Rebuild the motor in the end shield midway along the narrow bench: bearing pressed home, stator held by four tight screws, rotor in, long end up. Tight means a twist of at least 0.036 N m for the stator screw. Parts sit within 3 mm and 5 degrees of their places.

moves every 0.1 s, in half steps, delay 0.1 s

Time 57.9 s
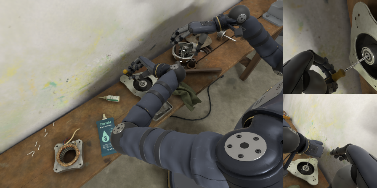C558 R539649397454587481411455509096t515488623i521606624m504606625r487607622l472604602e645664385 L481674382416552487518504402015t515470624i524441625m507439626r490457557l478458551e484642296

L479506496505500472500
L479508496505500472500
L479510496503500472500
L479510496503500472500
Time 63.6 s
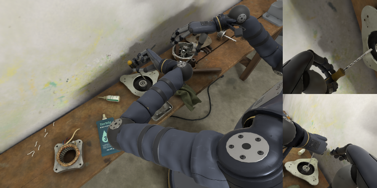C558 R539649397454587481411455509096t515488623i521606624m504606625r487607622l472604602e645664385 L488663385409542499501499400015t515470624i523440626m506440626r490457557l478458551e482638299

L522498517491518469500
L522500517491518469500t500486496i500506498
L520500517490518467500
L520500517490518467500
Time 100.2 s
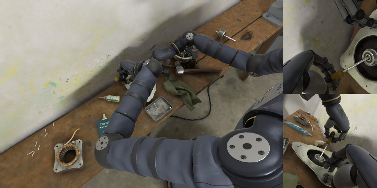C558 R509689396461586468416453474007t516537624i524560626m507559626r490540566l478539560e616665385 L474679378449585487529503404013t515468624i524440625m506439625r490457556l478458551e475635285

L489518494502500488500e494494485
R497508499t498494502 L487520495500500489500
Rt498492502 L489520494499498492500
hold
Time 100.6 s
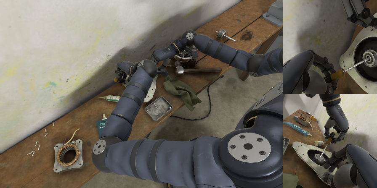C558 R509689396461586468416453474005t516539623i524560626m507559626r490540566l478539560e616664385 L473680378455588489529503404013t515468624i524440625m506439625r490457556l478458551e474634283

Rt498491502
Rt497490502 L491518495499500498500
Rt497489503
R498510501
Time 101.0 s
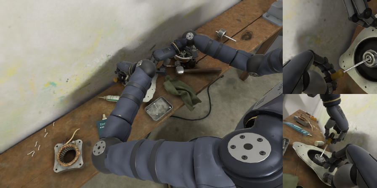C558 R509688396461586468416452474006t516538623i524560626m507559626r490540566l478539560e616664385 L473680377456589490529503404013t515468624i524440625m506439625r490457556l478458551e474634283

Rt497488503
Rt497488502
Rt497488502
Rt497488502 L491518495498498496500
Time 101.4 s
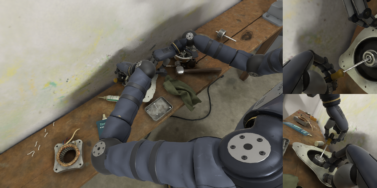C558 R509688396461586468416452474008t515536624i524560626m507559626r490540566l478539560e616664385 L473680377456589490529503404013t515468624i524440625m506439625r490457556l478458551e474634283

Rt497487502 L489520496
L489520496498500496500
R501510502t497488501 L490518498498500496500
R501504502t499496500 L496504500500500496500
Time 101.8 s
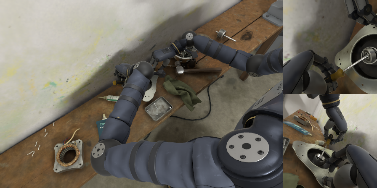C558 R509689396462587468416453474016t514528626i524560626m507559626r490540566l478539560e616665385 L471683377459591489530502405013t516468624i524440625m506439626r490457556l478458551e474634282

Rt500499500 L500500500
Rt500500499 L500502500501500497500
Rt500501500
hold
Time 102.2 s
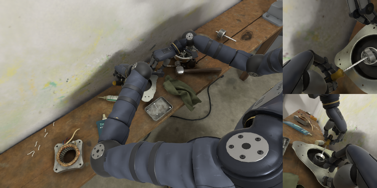C558 R509689396462587468416453474013t515531624i524560626m507559626r490540566l478539560e616664385 L471683377461592490530502405013t516468624i524440625m506439626r490457556l478458551e474634281

Rt500500501
Lt502476491m500513493
R499504498t500499500
Rt499499500 L499500498
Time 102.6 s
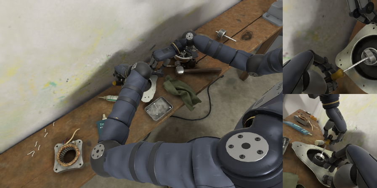C558 R509689396462587468416453474011t515534625i524560626m507559626r490540566l478539560e616664385 L471683377461592490530502405013t515468624i524440625m507439625r490457556l478458551e474634281

R499496498 L497502499502500495500
R499486498 L493508499504500483500
R505470502t501500500 L492512497507500475500
R516456506t501501500 L492512497507500475500
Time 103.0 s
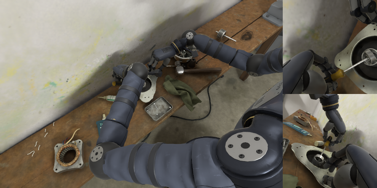C558 R509686396462587468416453474011t514533625i524560626m507559626r490540566l478539560e617664385 L470685377471595492530501405013t515468624i524440625m507439625r490457556l478458551e474634278

R524448509 L492510497506500478500
R528446510500502500500t500501500 L495510498506500482500
R532446508500504500500 L496510500505500487500
R535448505497506499500 L496510500502500490500
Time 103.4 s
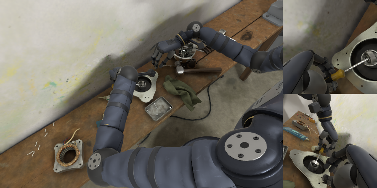C558 R515675398461587469415453475010t515534625i524560626m507559626r490540566l478539560e622663389 L470687376484599496530501405013t515468624i524440625m507439625r490457556l478458551e473634275

R536450502497512499500 L497508499501500493500
R539450499497516499500 L502508499
R540450498497518499500e541506493
R541452495497520499500 L502502499
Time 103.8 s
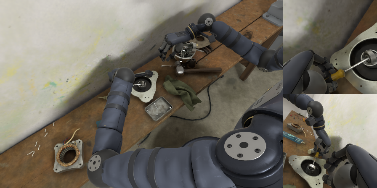C558 R523664399459587472413453485010t515534625i524560626m507559626r490540566l478539560e630663389 L470689376487599497530501405013t515468624i524440625m507439625r490457556l478458551e473634275

R541452493497522499500
R541452495497520499500
R540454496497518499500 L500500500
R535460496497518497500
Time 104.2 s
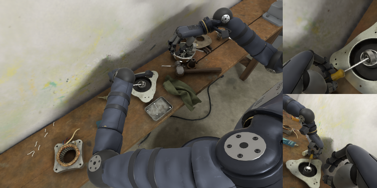C558 R532654398455586477411454499010t515534625i524560626m507559626r490540566l478539560e639663388 L470689376487599497530501405013t515468624i524440625m507439625r490457556l478458551e473634275

R524472496497512499500
R510488498500506500500
hold
hold
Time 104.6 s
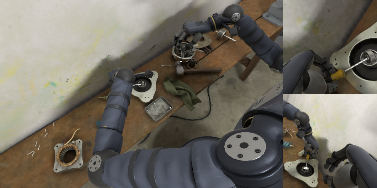C558 R535650397454587479411454505010t515534625i524560626m507559626r490540566l478539560e641663387 L470689376487599497530501405013t515468624i524440625m507439625r490457556l478458551e473634275

hold
L500496500
L501492502
L499490503
L501490502
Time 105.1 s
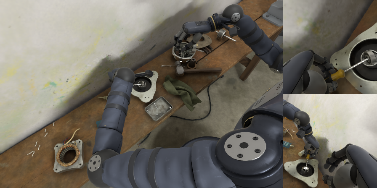C558 R535650397454587479411454505010t515534625i524560626m507559626r490540566l478539560e641663387 L470688377487599497530501405013t515468624i524440625m507439625r490457556l478458551e473634275

L500492500
L500494500
L500496500
L500498500
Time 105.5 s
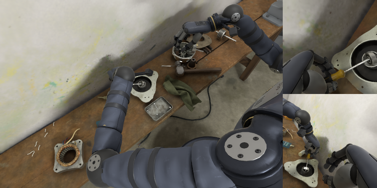C558 R535650397454587479411454505010t515534625i524560626m507559626r490540566l478539560e641663387 L470687377487599496530501405013t515468624i524440625m507439625r490457556l478458551e473634275

L500502500
L500506500
L500508500t504476491
L500506500
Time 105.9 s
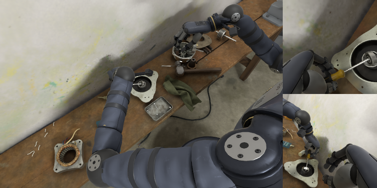C558 R535650397454587479411454505010t515534625i524560626m507559626r490540566l478539560e641663387 L469688377487599497530501405013t515468624i524440625m507439625r490457556l478458551e473634275

hold
hold
hold
L495500498
L489498496
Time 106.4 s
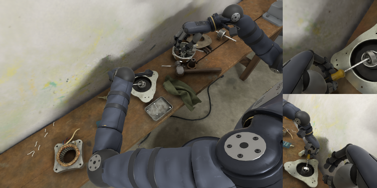C558 R535650397454587479411454505010t515534625i524560626m507559626r490540566l478539560e641663387 L469688377487599497530501405013t516468624i524440625m507439625r490457556l478458551e473634275

L486496493
L487494495
L485494496
L483494496
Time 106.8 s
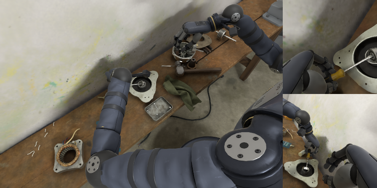C558 R535650397454587479411454505010t515534625i524560626m507559626r490540566l478539560e641663387 L466687375487599497530501405013t516468624i524440625m507439625r490457556l478458551e473633274

L482494494
L485494496
L492496497
L497498499
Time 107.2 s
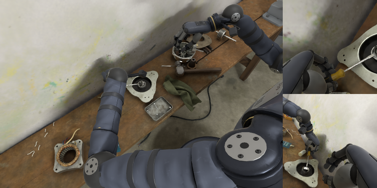C558 R535650397454587479411454505010t515534625i524560626m507559626r490540566l478539560e641663387 L463686375487599497530501405013t516468624i524440625m507439625r490457556l478458551e472632273

hold
hold
L502478499t502480493i498509497m499511495
L506454499t502482494i498508497m499509495
L514438503500504500500t501484495i498507498m499509496e487472499
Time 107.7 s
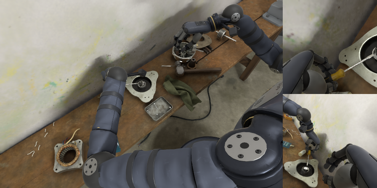C558 R535650397454587479411454505010t515534625i524560626m507559626r490540566l478539560e641663387 L464681375487599497530501405013t516468624i524440625m507439625r490457556l478458551e471630272

L523436508500508500500t501486496i499506498m499508497e486470508
L536452519498520496500t501487496m499507497
L553474532498532494500i499506498
L558488538499536494500t501488496
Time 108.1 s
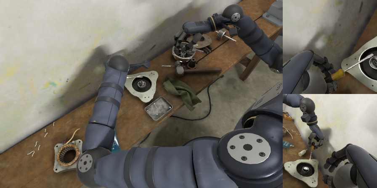C558 R535650397454587479411454505010t515534625i524560626m507559626r490540566l478539560e641663388 L471672378489599498516500401014t516469624i524439625m506439625r490457556l478458551e469626276

L558496538499536494500i499505498
L558500538499538494500m500506498
L559504542499538494500t500488497
L561506546499536494500
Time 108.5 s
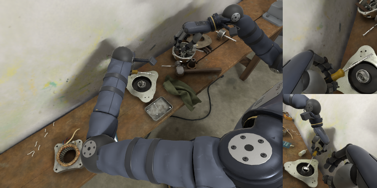C558 R535650397454587479411454505010t515534625i524560626m507559626r490540566l478539560e641663388 L484671387493600500488499401014t516469624i523439625m506439625r490457556l478458551e471627285

L561508550499536494500i499505499m500506497
L561512556501538493500
L563516560501538493500
L564520564499536494500
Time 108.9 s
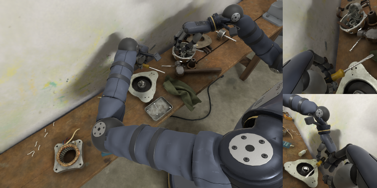C558 R535650397454587479411454505010t515534625i524560626m507559626r490540566l478539560e641663388 L498674399498600501461500408014t515469624i523439625m506439625r490457556l478458551e476628299

L562522565499536494500
L555532557500532496500
L543540545501524497500
L524546525501514497500
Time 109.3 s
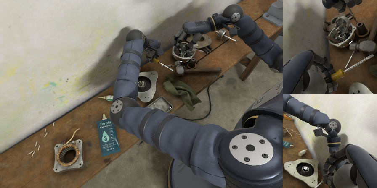C558 R535650397454587479411454505010t515534625i524560626m507559626r490540566l478539560e641663388 L509681411502600500441501419014t515469624i523439625m506439625r490457556l478458551e487631315

L508546508
L500544500e512512502
L499536498
L500522500
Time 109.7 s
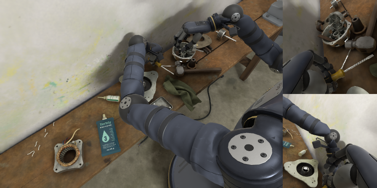C558 R535650397454587479411454505010t515534625i524560626m507559626r490540566l478539560e641663387 L510690413503600501439502421014t515469624i523439625m506439625r490457556l478458551e491633316

hold
hold
hold
hold
L499508498496502495500
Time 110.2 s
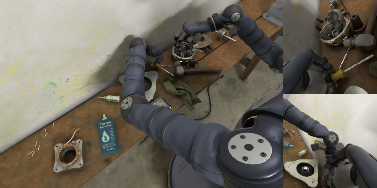C558 R535650397454587479411454505010t515534625i524560626m507559626r490540566l478539560e641663387 L510691413503600501439502421014t515469624i523439625m506439625r490457556l478458551e491634317

L500518500492504491500
L500520500493504490500
L500516500
L500514500497502499500
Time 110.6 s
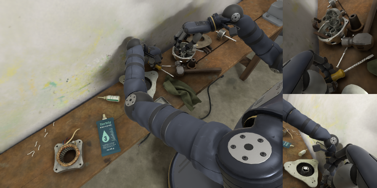C558 R535650397454587479411454505010t515534625i524560626m507559626r490540566l478539560e641663387 L510695412508600496437503422014t515469624i523439625m506439625r490457556l478458551e495635320

L502512499
L500506500500500500500
hold
hold
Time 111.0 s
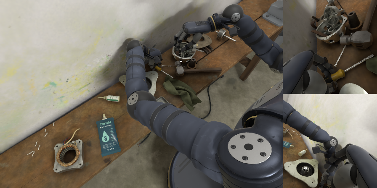C558 R535650397454587479411454505010t515534625i524560626m507559626r490540566l478539560e641663387 L511697412509600496437502422014t515469624i523439625m506439625r490457556l478458551e496635320

hold
Lt500494498i500502499m500503499
Lt500501500i500501500m500501500
Lt500502500i500498500m500499500
Lt500502500i500497500m500497500
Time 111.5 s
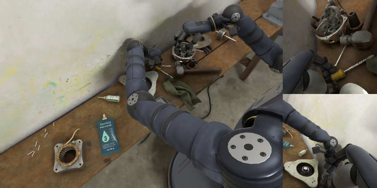C558 R535650397454587479411454505010t515534625i524560626m507559626r490540566l478539560e641663387 L511697412509600496437502422017t515471625i523439625m506438625r490457556l478458551e496635320

Lt500503500i500496500m500496500
Lt500503500i500496500m500496500
Lt500504500
hold
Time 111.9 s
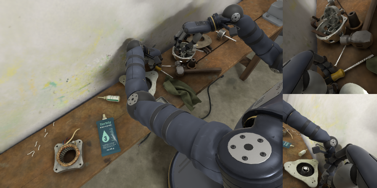C558 R535650397454587479411454505010t515534625i524560626m507559626r490540566l478539560e641663387 L511697412509600496437502422024t515473624i523434625m506434625r490457556l478458551e496635320

hold
Lt500502500
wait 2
L500484500t501500500
L500464500
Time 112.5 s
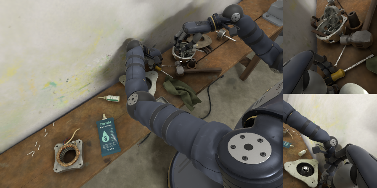C558 R535650397454587479411454505010t515534625i524560626m507559626r490540566l478539560e641663387 L511696412509600496437502422027t515476624i523434625m506433625r490457556l478458551e495635320

L498448494500504500500t500499500r500501504l500501501
L494446485502510499500t500498500i500499500l501502505
L483456470503520501500r500502507l500501504
L476470458503528501500l500501503
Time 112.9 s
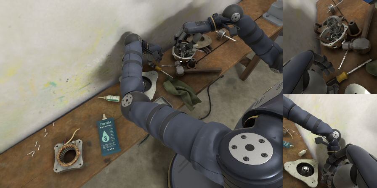C558 R535650397454586479411454505010t515534625i524560626m507559626r490540566l478539560e641663387 L509685409508600496431503427026t516474624i523433625m506433625r490459560l479460555e490632317

L472480451503534501500m500499500r500499503l500500502
L472486449504536500500r500500502e474490474
L472492449505534502500r500500502l500500502
L472500451503534503500r500501502
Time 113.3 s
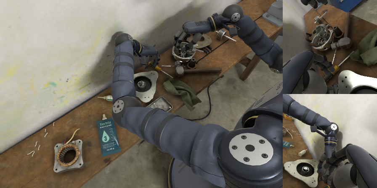C558 R535650397454586479411454505010t515534625i524560626m507559626r490540566l478539560e641663387 L503682398506600498415504447026t516474624i523433625m506432625r490459564l478460557e484630311

L476506454503532501500l500500502
L478508459503528501500
L479510461503524501500
L480510463503524501500
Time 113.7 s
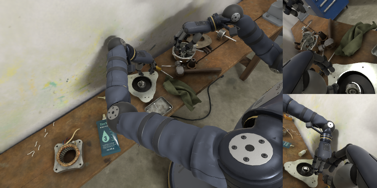C558 R535650397454587479411454505010t515534625i524560626m507559626r490540566l478539560e641663388 L498683389504600500406504467026t516474624i523433625m506432625r490459566l478460559e482631307

L481510465501524502500
L486508471501520502500
L490504482500512500500l501501501
hold
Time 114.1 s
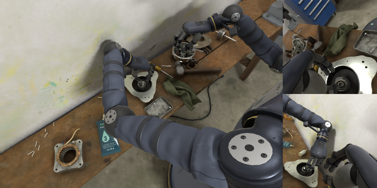C558 R535650397454587479411454505010t515534625i524560626m507559626r490540566l478539560e641663388 L495685383504600501402504480026t516474624i523433625m506432625r490459566l478461559e481631305

hold
hold
L500508500501500502500
L500514500
L499518498
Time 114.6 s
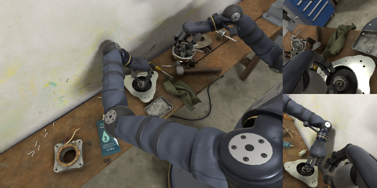C558 R535650397454587479411454505010t515534625i524560626m507559626r490540566l478539560e641663388 L494686383503600501402503481026t516474624i523433625m506432625r490460566l479461560e481631305

L497518499499500503500
L497518499
L500514500
L500510500
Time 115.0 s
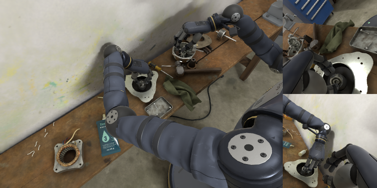C558 R535650397454587479411454505010t515534625i524560626m507559626r490540566l478539560e641663388 L494690383502600500402502480026t516474624i523433625m506432625r490460566l479461560e482632306

hold
hold
L502498499
hold
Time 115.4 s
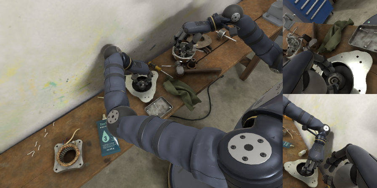C558 R535650397454587479411454505010t515534625i524560626m507559626r490540566l478539560e641663388 L494691383502600500402502481026t516474624i523433625m506432625r490460566l479461560e482633306

hold
Lt499496500i500503500m500504500
Lt499495500i500504500m500505500
L497500499i500504500m500505500
Lt500496500i500504500m500505500
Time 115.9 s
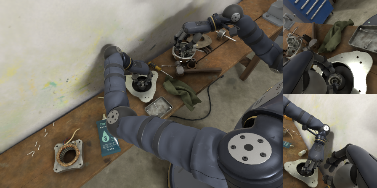C558 R535650397454587479411454505010t515534625i524560626m507559626r490540566l478539560e641663388 L494691383502600500402502481019t515470624i523436625m506436625r490460566l479461560e482633306

Lt500496500i500504500m501500500
Lt500496500i500499500m500499500
Lt500496500i500498500
Lt500496500
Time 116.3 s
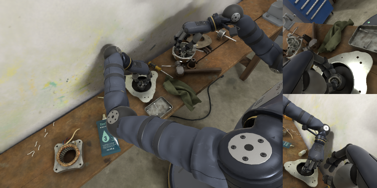C558 R535650397454587479411454505010t515534625i524560626m507559626r490540566l478539560e641663388 L494691383502600500402502481014t515466624i523437625m506437625r490460566l479461560e482633306

Lt500496500
Lt500496500
Lt500496500
Lt500498499i500502500m500502499
